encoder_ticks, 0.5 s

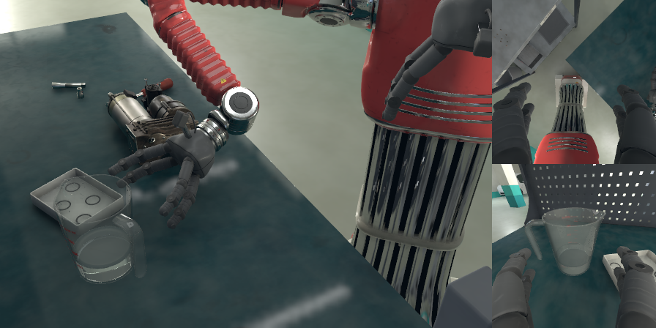R joints -42 101 10 137 -11 -79 -150, 484 -476 97, 83 -46 -31, -48 -88 0, 126, tips 19 -74 147, 18 74 147, -18 74 147, -18 -74 147. L joints 133 7 -100 72 -54 97 -26, 506 -24 353, 0 0 -100, 0 -100 0, 126, tips 18 74 147, 18 -74 147, -18 -74 147, -18 74 147. Torso joints 343. Camera 1117 -102 685, -77 -23 -59, -29 96 0
1574,3198,2159,3603,1927,1146,341,126,19,-74,147,18,74,147,-18,74,147,-18,-74,147,3562,2125,910,2862,1431,3149,1749,126,18,74,147,18,-74,147,-18,-74,147,-18,74,147,343

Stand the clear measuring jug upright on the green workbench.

1735,3194,2005,3682,1929,1097,328,126,19,-74,147,18,73,147,-18,74,147,-18,-74,147,3567,2125,903,2864,1436,3145,1747,126,18,74,147,18,-74,147,-18,-74,147,-18,74,147,343
